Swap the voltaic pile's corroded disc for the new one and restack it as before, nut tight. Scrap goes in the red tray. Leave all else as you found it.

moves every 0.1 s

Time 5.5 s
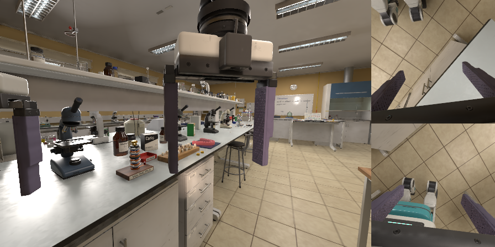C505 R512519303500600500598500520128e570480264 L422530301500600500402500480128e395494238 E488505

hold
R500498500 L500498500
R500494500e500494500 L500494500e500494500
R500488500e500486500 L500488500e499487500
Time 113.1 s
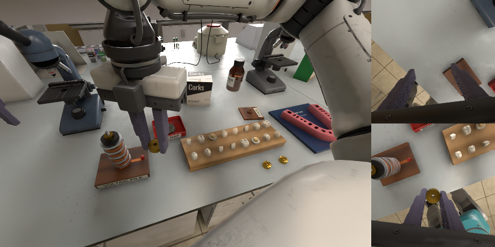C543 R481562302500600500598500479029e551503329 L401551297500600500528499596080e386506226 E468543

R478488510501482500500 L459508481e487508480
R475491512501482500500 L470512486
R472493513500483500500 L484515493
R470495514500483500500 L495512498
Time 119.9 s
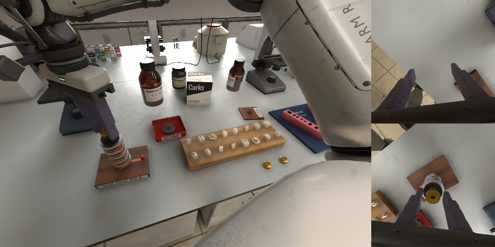C543 R447569317500600500406500533044e521491313 L387558291500600500528500596080e381510218 E468543

R500500500500446500500
R500500500500446500500
R500500500500446500500e500509507
R500500500500446500500
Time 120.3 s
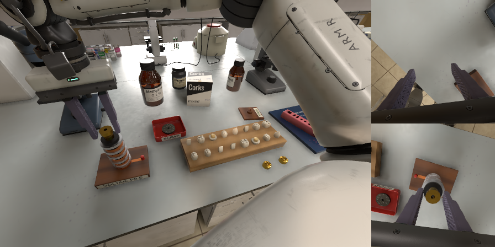C543 R447569317500600500412500453044e522496317 L387558291500600500528500596080e381510218 E468543

R500500500500446500500
R500500500500446500500
R500500500500447500500
R500500500500447500500
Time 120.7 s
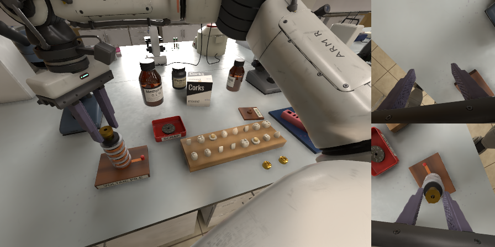C543 R447568317500600500474500404044e522501321 L387558291500600500528500596080e381510218 E468543

R500501500500446500500e500507504
R500501500500446500500
R500500499500446500500
R500500500500446500500
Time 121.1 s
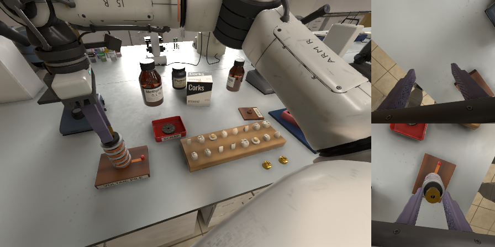C543 R447569317500600500553500415044e522505323 L387558291500600500528500596080e381510218 E468543

R500500500500446500500
R500500500500446500500
R500500500500446500500
R500500500500446500500e499506502
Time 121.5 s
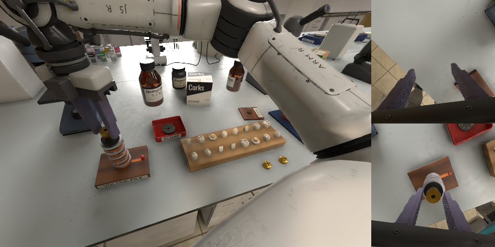C543 R447569317500600500598500482044e521509324 L387558291500600500528500596080e381510218 E468543

R500500500500447500500
R500500500500447500500
R500501501500446500500
R500500500500446500500
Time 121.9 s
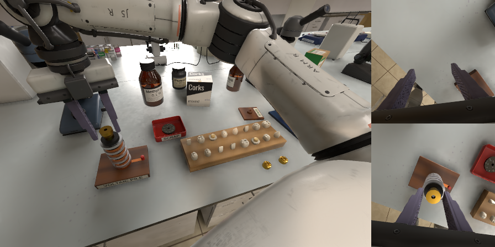C543 R447569317499600500581501559044e521512325 L387558291500600500528500596080e381510218 E468543

R500500500501446500500
R500500500501446500500e498502500
R500500500500450499500
R500500500500469500500
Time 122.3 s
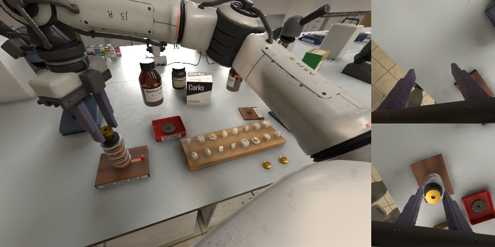C543 R447568317500600500518500598044e520514326 L387558291500600500528500596080e381510218 E468543

R500500500500489500500
R500500500
hold
hold
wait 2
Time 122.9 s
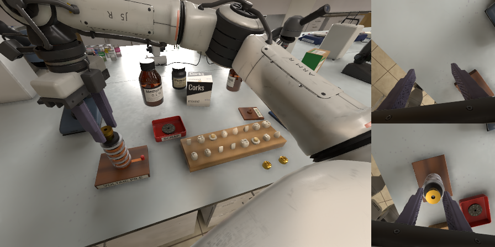C543 R447569317500600500514500599044e520515326 L387558291500600500528500596080e381510218 E468543

hold
R499501500
hold
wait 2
R501500499500500500460
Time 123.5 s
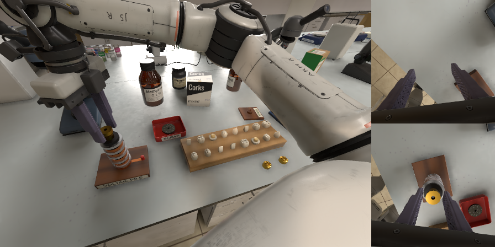C543 R446569317500600500514500599044e520515326 L387558291500600500528500596080e381510218 E468543

R500500499500500500460
R500500500500500500460
hold
hold
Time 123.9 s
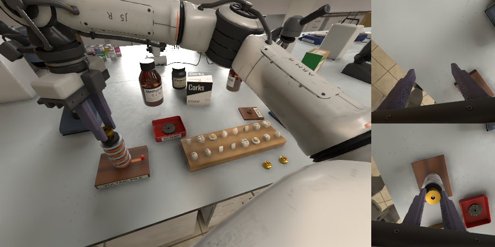C543 R447569317500600500514500599031e520515326 L387558291500600500528500596080e381510218 E468543

R500500499500500500469
hold
hold
R500499499500512500500
R500499499500534500500
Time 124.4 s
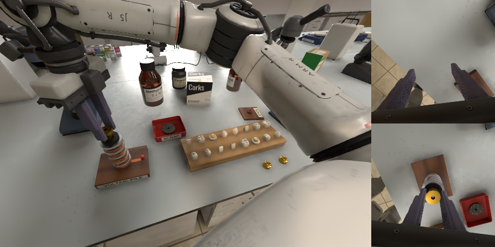C543 R447569317500600500522500598031e520515326 L387558291500600500528500596080e381510218 E468543

R500499499500549500500
R500499499500553500500
R500499499500554500500
R500499498500555500500e503489497
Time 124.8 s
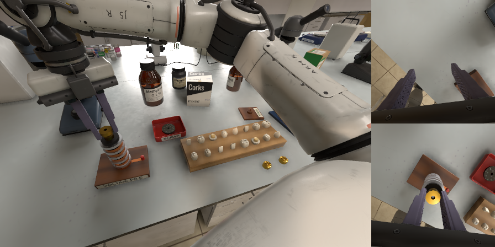C543 R447569317500600500584500555031e520513325 L387558291500600500528500596080e381510218 E468543

R500498498500555500500
R500498498500554500500
R500498498500554500500
R500498498500554500500
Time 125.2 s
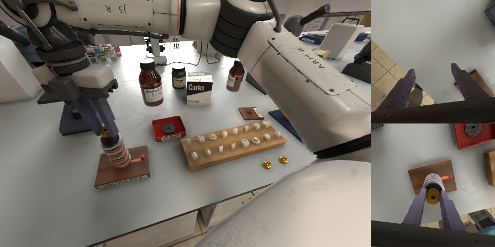C543 R447569317500600500597500476031e521509324 L387558291500600500528500596080e381510218 E468543

R500498498500554500500
R500498498500554500500
R500498498500554500500
R499498498500555500500e502489495
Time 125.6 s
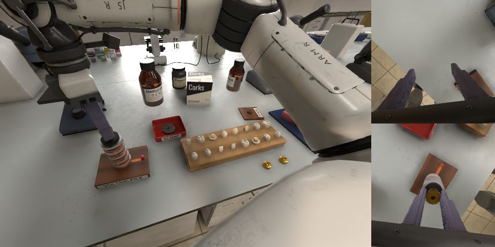C543 R447569317500600500549500413031e522506323 L387558291500600500528500596080e381510218 E468543

R499498499500555500500
R499498499500554500500
R499498499500554500500 L500500500
R499498499500554500500e500486492
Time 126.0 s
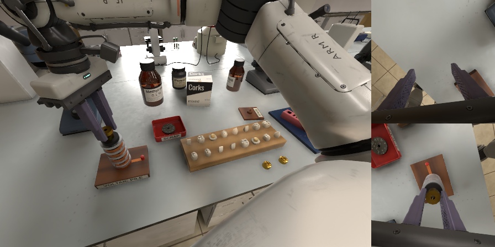C543 R447569317500600500468500405031e522502321 L387558291500600500528500596080e381510218 E468543

R499498499501554500500
R499498500501554500500
R499498500500554500500
R500498500500554500500
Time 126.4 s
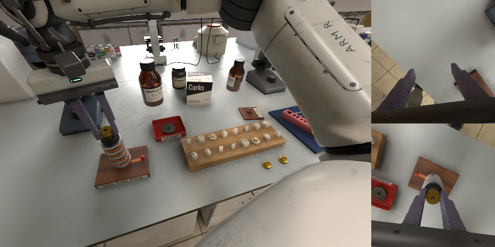C543 R447569317500600499409500459031e522497318 L387558291500600500528500596080e381510218 E468543

R500498500501554500500
R500498500501554500500
R500498500500554500500
R500498500500554500500e498486487
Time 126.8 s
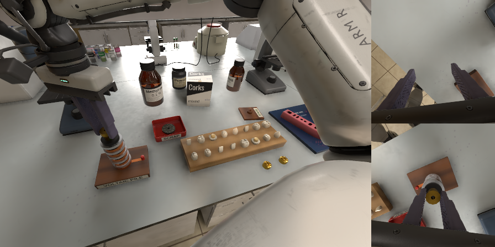C543 R447569317500600500408500539031e522492314 L387558291500600500528500596080e381510218 E468543

R500498500500554500500
R501498500500554500500
R501498500500542500500
R501498500500520499500
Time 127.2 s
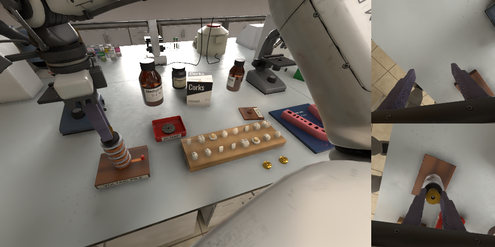C543 R447569317499600500459500591031e521487309 L387558291500600500528500596080e381510218 E468543

hold
hold
R501498499500500500513
hold
hold
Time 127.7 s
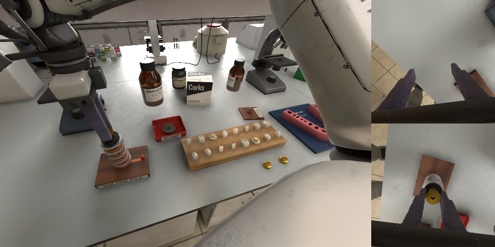C543 R447569317500600500463500593032e520487309 L387558291500600500528500596080e381510218 E468543

hold
R500500500500496500500
R500501501500477500500
R500501500500456500500
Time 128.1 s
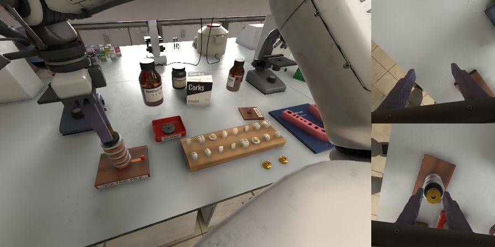C543 R447568317500600500450500587044e521487310 L387558291500600500528500596080e381510219 E468543

R500501500500447500500
R500500500500446500500
R500500500500447500500
R500500500500447500500
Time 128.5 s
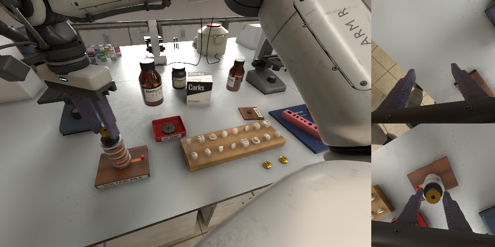C543 R447568317500600500403500523044e522493315 L387558291500600500528500596080e381510218 E468543

R500500500501446500500e501508507
R500500500501446500500
R500500500500446500500
R500501500500446500500
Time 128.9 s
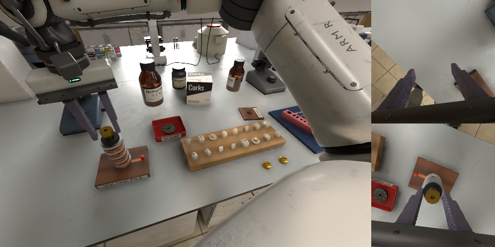C543 R447569317500600500417500444044e522498319 L387558291500600500528500596080e381510219 E468543

R500500501500446500500
R500500500500446500500
R500500500500447500500e500508504
R500500500500446500500
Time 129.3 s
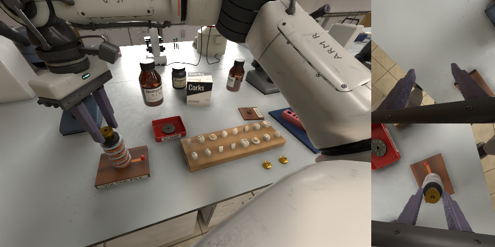C543 R447569317500600500484500401044e522502321 L387558291500600500528500596080e381510218 E468543

R500500500500446500500
R500500500500446500500
R500500499500446500500
R500500500500446500500e499507503
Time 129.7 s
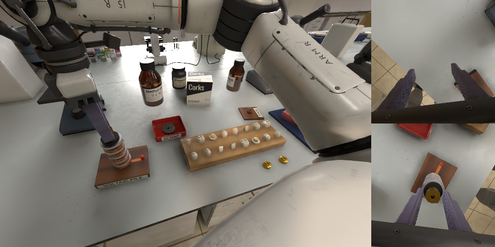C543 R447568317500600500562500421044e522507324 L387558291500600500528500596080e381510218 E468543

R500501500500446500500
R500500500500447500500
R500500500500447499500
R500500500500446500500
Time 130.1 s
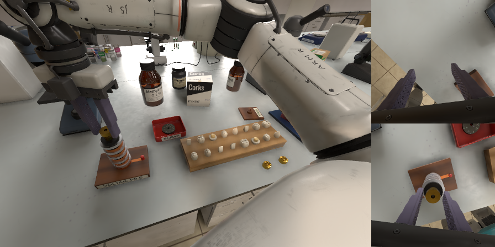C543 R447569317500600500600500491044e521510325 L387558291500600500528500596080e381510218 E468543

R500500500500446500500e499506502
R500500500500446500500
R500500500500446500500
R500500500500446500500
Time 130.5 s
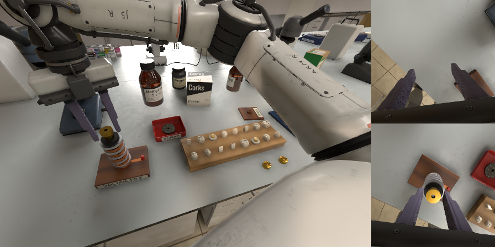C543 R447569317500600499574501567044e521513326 L387558291500600500528500596080e381510219 E468543

R500500500501446500500
R500500500501450500500e499502500
R500500500500469500500
hold
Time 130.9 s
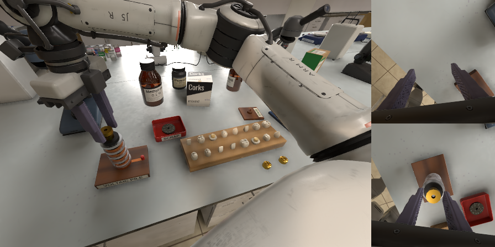C543 R447569317500600500516500599044e520515326 L387558291500600500528500596080e381510219 E468543

R500500500500499500500
R500500500500500500500
hold
R500500500500500500460
R500500500500500500460
R500500500500500500460
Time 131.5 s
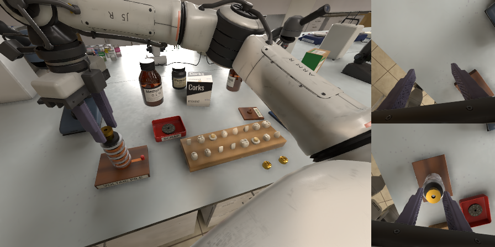C543 R447569317500600500514500599040e520515326 L387558291500600500528500596080e381510218 E468543

hold
R500500499500500500469
hold
R500500499500504500500
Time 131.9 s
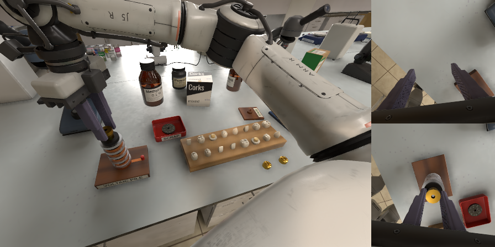C543 R447569317500600500515500599030e520515326 L387558291500600500528500596080e381510218 E468543

R500500499500523500500
R500500499500543500500
R500500499500552500500
R500500499500554500500
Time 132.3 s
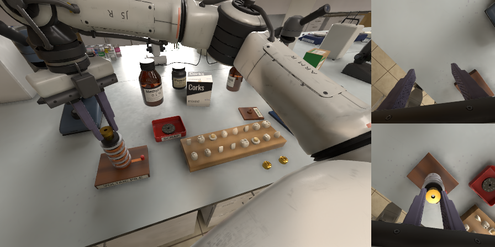C543 R447569317500600500571500570030e521514326 L387558291500600500528500596080e381510218 E468543

R500500499500554500500e501492498
R500500499500554500500
R500500499500554500500
R500500499500554500500
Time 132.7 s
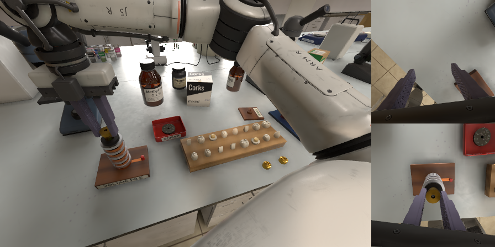C543 R447569317500600500600500496030e521511325 L387558291500600500528500596080e381510218 E468543

R500500499500554500500e502492497
R500500499500554500500
R500500499500554500500
R500500499500554500500
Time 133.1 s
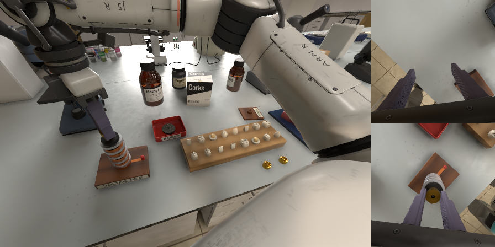C543 R447569317500600500565500424030e521507324 L387558291500600500528500596080e381510218 E468543

R500500499500554500500e503490496
R500500499500554500500
R501500499500554500500
R501500499500554500500
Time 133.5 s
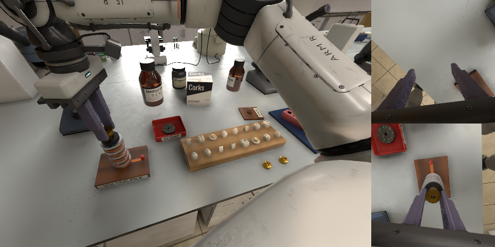C543 R447569317500600500488500401030e522503322 L387558291500600500528500596080e381510218 E468543

R501500499500554500500e501488494
R501500499500554500500
R500500499500553500500
R500500499500553500500
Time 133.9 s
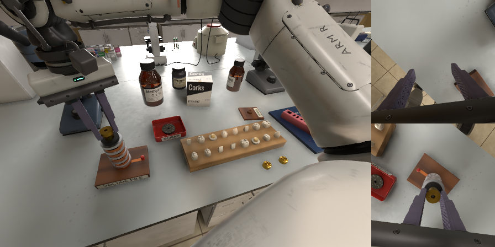C543 R447569317500600500419500441030e522499319 L387558291500600500528500596080e381510218 E468543

R500500499500554500500
R500500499500554500500e500488491
R500500499500554500500
R500500499500554500500
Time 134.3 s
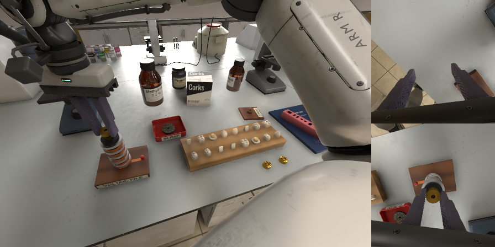C543 R447569317500600500402500519030e522494316 L387558291500600500528500596080e381510218 E468543

R500500499500554500500
R500500499500554500500
R500500499500554500500
R500500499500550500500e497487487
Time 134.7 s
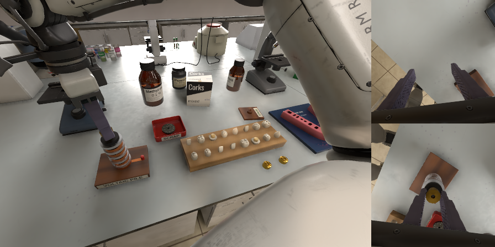C543 R447569317500600500447500585030e521489312 L387558291500600500528500596080e381510218 E468543

R500500499500531500500
R500500499500511500500
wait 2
R500500499500499500513
hold
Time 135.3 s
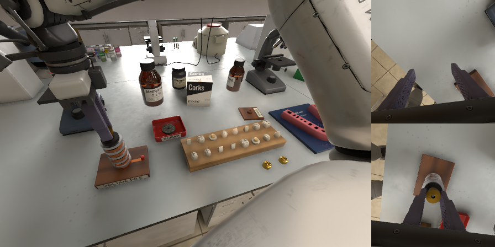C543 R447569317500600500464500593030e520487309 L387558291500600500528500596080e381510218 E468543

hold
hold
hold
hold
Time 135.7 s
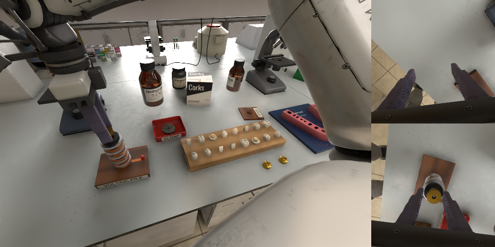C543 R447569317500600500463500593043e520487309 L387558291500600500528500596080e381510219 E468543

R500500501500496500500
R500500500500477500500
R500500500500457500500
R500500501500448500500
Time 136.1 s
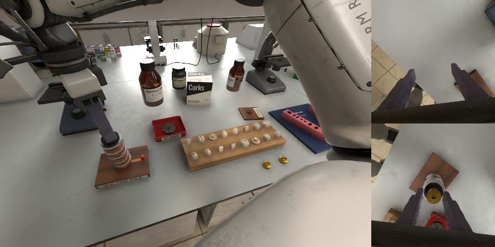C543 R447569317500600500427500568043e521489312 L387558291500600500528500596080e381510219 E468543

R500500501500446500500
R500500500500446500500
R500500499500446500500
R500500500500446500500
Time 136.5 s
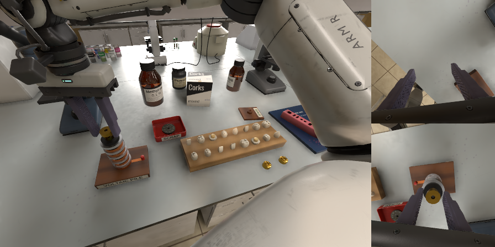C543 R447569317500600500400500492043e522495317 L387558291500600500528500596080e381510219 E468543

R500500500500446500500
R500500500500446500500e501508506
R500500500500447500500
R500501500500447500500
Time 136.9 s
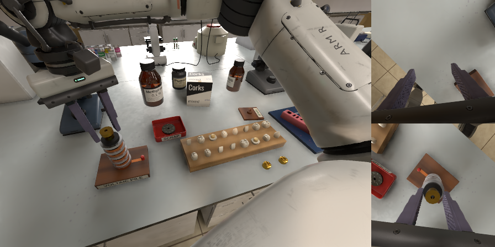C543 R447569317500600500437500422043e522499320 L387558291500600500528500596080e381510219 E468543

R500501500500446500500
R500500500500446500500
R500500500500446500500
R500500500500446500500e499507503
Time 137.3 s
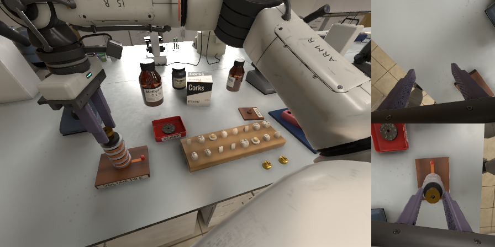C543 R447569317500600500515500401043e522504322 L387558291500600500528500596080e381510218 E468543

R500500500500446500500
R500500500500446500500
R500500500500446500500
R500500500500446500500
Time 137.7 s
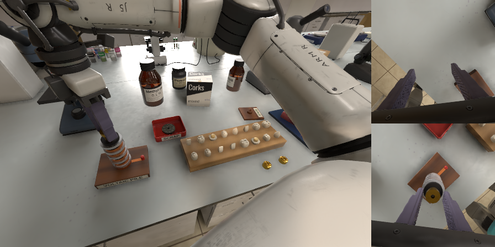C543 R447569317499600500583501444043e522508324 L387558291500600500528500596080e381510218 E468543

R500500500500447499500
R500500500500447499500
R500500500500446500500e499504501
R500500500500446500500
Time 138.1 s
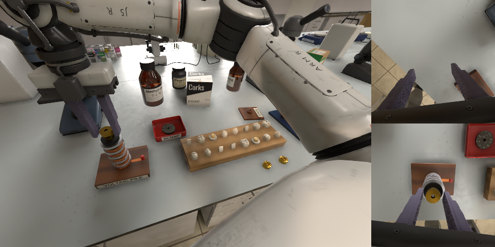C543 R447569317500600500598500522043e521511325 L387558291500600500528500596080e381510218 E468543

R500500500500446500500
R500500500500446500500
R500500500500446500500
R500500500500446500500
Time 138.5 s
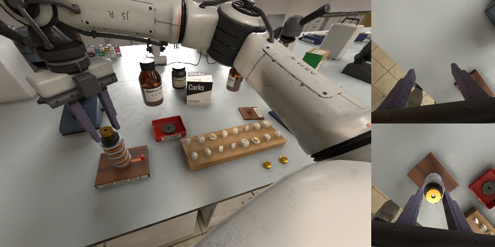C543 R447569317500600500550500587043e521514326 L387558291500600500528500596080e381510219 E468543

R500500500500450500500
R500501500500469500500
hold
R500500500
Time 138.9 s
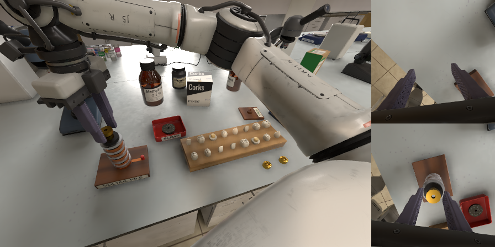C543 R447569317500600500514500599043e520516326 L387558291500600500528500596080e381510219 E468543

R500500500500500500500
hold
R500500500
R500500500500500500460
R500500500500500500460
R500500500500500500460
hold
R500500500500500500469
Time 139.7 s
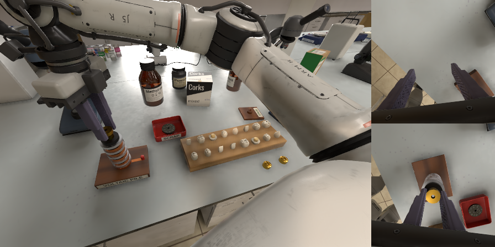C543 R447569317500600500514500599029e520516326 L387558291500600500528500596080e381510218 E468543

hold
R500500499500504500500
R500500499500523500500e501494499
R500500499500543500500
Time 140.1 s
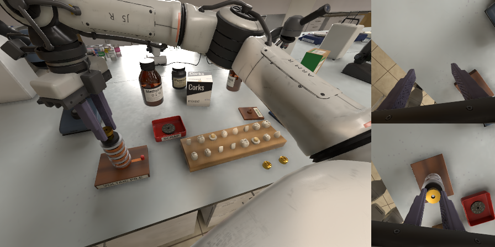C543 R447569317500600500529500596029e520515326 L387558291500600500528500596080e381510218 E468543

R500500499500552500500
R500500499500554500500
R500500499500554500500
R500500499500554500500
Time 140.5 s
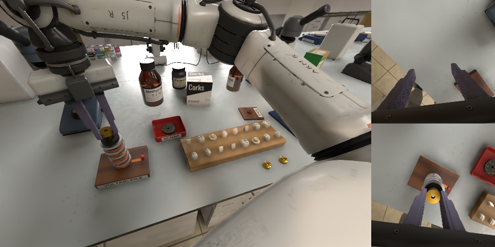C543 R447569317500600500589500545029e521513325 L387558291500600500528500596080e381510218 E468543

R500500499500554500500e501491497
R500500499500554500500
R500500499500554500500
R500500499500554500500
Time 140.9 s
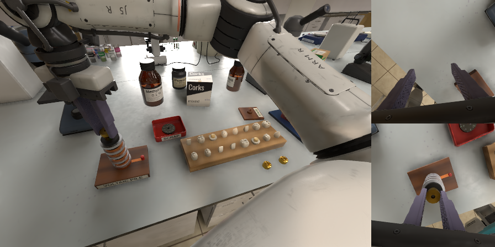C543 R447569317500600500594500465029e521509324 L387558291500600500528500596080e381510218 E468543

R500500499500554500500
R500500499500554500500e501490496
R500500499500554500500
R500500499500553500500
